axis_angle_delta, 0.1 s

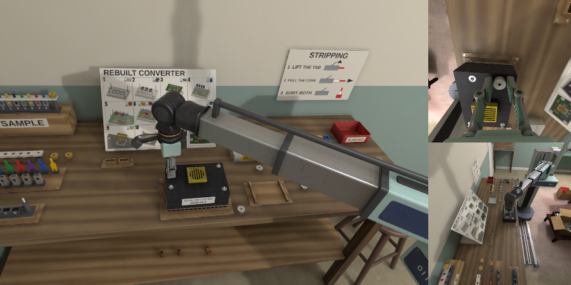R 723 -473 106, 0 0 -100, 12 -99 0, 29. Base. Camera 742 155 753, -18 -74 -64, -98 15 9

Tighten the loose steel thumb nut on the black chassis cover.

position: 0.0 0.0 0.0; rotation: 0.00 0.00 1.00 40.6
base: 0.0 0.0 0.0
